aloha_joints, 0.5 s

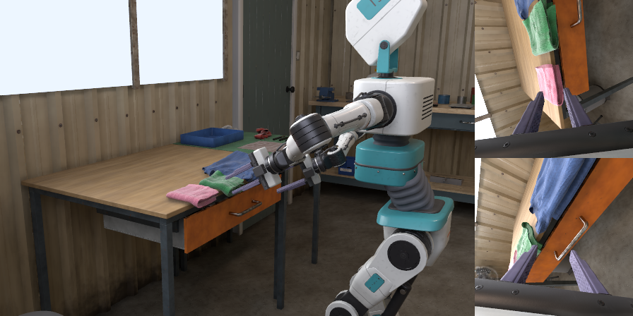R joints 58 28 -105 119 -16 -73 -8, 476 6 806, 84 33 -43, -31 -35 -88, 70. L joints 69 82 -103 137 -5 -56 5, 481 313 872, 87 1 -50, -50 0 -87, 43. Torso joints 314. Base. Camera -344 1608 1303, 52 -83 -22, -85 -53 0
[1.198, 1.436, -1.796, 2.398, -0.091, -0.971, 0.082, 0.34, 1.016, 0.496, -1.840, 2.075, -0.287, -1.281, -0.140, 0.55, 0.314, 0.000, 0.000, 0.000]

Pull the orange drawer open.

[1.196, 1.435, -1.797, 2.398, -0.094, -0.971, 0.083, 0.34, 0.917, 0.356, -1.840, 2.087, -0.147, -1.641, 0.113, 0.55, 0.315, 0.000, 0.000, 0.000]
